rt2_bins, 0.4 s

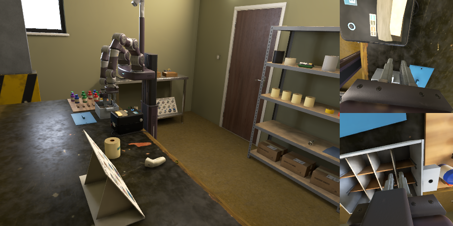R 335 70 954, 0 1 -100, -2 -100 -1, 16. L 358 396 1081, 0 0 -100, 100 -1 0, 22. Base. Camera 833 2115 1622, -48 -81 -33, -87 49 5

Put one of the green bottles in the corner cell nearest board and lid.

0 133 112 167 129 127 145 212 128 128 128 128 128 128 195 128 128 128
